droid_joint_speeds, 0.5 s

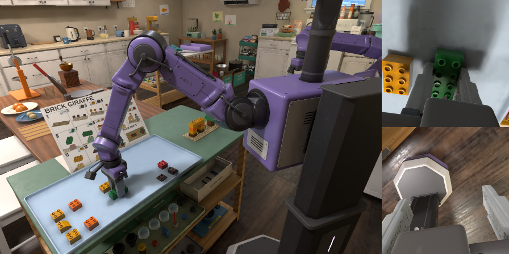R joints 155 70 51 129 79 119 -167, 355 -260 291, 0 0 -100, 0 -100 0, 94. L joints 161 43 -58 108 -1 -30 -113, 232 613 24, 0 0 -100, -88 -48 0, 31. Torso joints 689. Base. Camera -465 564 618, 84 -29 -46, -34 -94 -2

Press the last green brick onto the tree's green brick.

[0.00, 0.00, 0.00, 0.00, 0.00, 0.00, -0.01, 0.00, 0.01, -0.33, 0.00, 0.15, 0.33, -0.15, -0.10, 0.78, -0.001, 0.000, 0.000, 0.000]
